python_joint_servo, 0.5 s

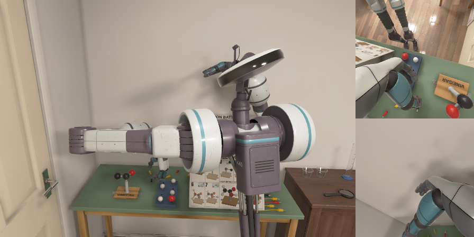R joints 80 25 -14 127 55 -100 105, 619 -55 711, 24 89 -38, 94 -31 -13, 119, tips 21 -14 152, 30 130 154, 6 130 155. L joints 93 62 -96 128 -110 81 101, 520 283 158, 54 36 -76, 63 42 65, 47, tips 21 -24 153, 34 -91 154, 9 -92 154. Torso joints 522. Base. Camera -762 471 926, 92 -24 -32, -25 -97 1
right.servo_j([1.393, 0.429, -0.238, 2.219, 0.961, -1.744, 1.836])
right.gripper.move(0.119)
right.move_thumb(0.021, -0.014, 0.152)
right.move_index(0.030, 0.130, 0.154)
right.move_middle(0.006, 0.130, 0.155)
left.servo_j([1.627, 1.088, -1.675, 2.230, -1.915, 1.409, 1.771])
left.gripper.move(0.047)
left.move_thumb(0.021, -0.024, 0.153)
left.move_index(0.034, -0.091, 0.154)
left.move_middle(0.009, -0.092, 0.154)
torso.move(0.522)
base.move(0.000, 0.000, 0.000)

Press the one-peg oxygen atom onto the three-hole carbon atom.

left.servo_j([1.627, 1.122, -1.652, 2.226, -1.683, 1.402, 1.386])
